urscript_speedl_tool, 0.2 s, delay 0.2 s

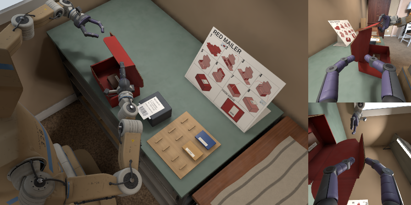R -145 995 809, -17 3 99, 10 -99 4, 24, tips 0 -20 146, 0 20 147. L -279 1047 1077, 79 17 -60, -60 0 -80, 23, tips 0 21 146, 0 -19 146. Base. Camera 1985, 0 84 53, 100 0 0

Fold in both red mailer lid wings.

speedl(in_tool([-0.127, -0.002, -0.038, 0.28, 0.03, 1.29]), a=5) # right
rq_move(208) # right
set_thumb([0.000, 0.000, 0.000]) # right
set_index([0.000, 0.000, 0.000]) # right
speedl(in_tool([-0.004, -0.003, -0.003, 0.00, 0.00, 0.00]), a=5) # left
rq_move(207) # left
set_thumb([0.000, 0.000, 0.000]) # left
set_index([0.000, 0.000, 0.000]) # left
set_base([0.000, 0.000, 0.00])
